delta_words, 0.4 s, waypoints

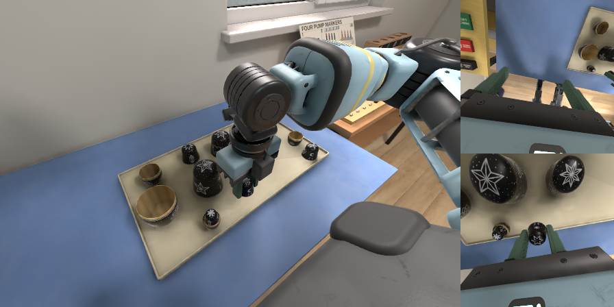R 33 326 226, 0 100 1, 78 0 62, 37. L -327 71 9, 0 100 0, 83 0 56, 110. Base. Head -34 45. Camera 397, 0 71 71, 100 0 0

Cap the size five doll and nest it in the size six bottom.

R left 72 up 9 near 53 tipaway 0 close 12 L right 0
